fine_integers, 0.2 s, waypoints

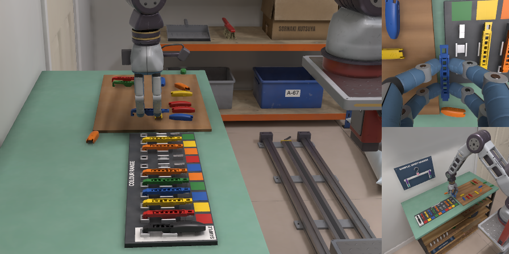R 782 141 65, -3 -1 -100, 1 100 -1, 7, tips 18 -12 146, 18 11 146, -18 11 146, -18 -12 146. Base. Camera 797 1325 511, -8 -92 -38, -100 8 2
78203,14124,6499,-189,-31145,135,722,1842,-1221,14595,1842,1101,14608,-1842,1083,14595,-1842,-1236,14586,0,0,0

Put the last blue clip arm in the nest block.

77421,19826,6599,-311,-31412,-3,0,1842,-479,14271,1842,-66,14081,-1842,-175,14078,-1842,-58,14061,-1,-65,0
